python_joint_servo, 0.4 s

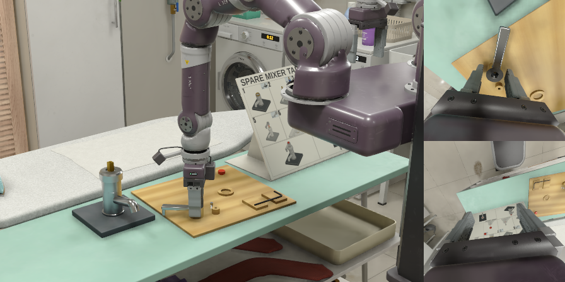R joints 9 0 16 132 0 32 -9, 309 -229 1220, 0 0 -100, 0 100 0, 94. L joints 11 56 42 80 8 2 -150, 384 249 894, 0 -1 -100, 76 -65 0, 49. Torso joints 933. Base. Camera -834 1079 1621, 76 -55 -35, -58 -81 0
right.servo_j([0.163, 0.009, 0.285, 2.300, -0.001, 0.551, -0.163])
right.gripper.move(0.094)
left.servo_j([0.187, 0.977, 0.737, 1.392, 0.142, 0.036, -2.611])
left.gripper.move(0.049)
torso.move(0.933)
base.move(0.000, 0.000, 0.000)

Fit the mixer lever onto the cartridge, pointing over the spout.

left.servo_j([0.187, 0.994, 0.757, 1.357, 0.153, 0.032, -2.623])
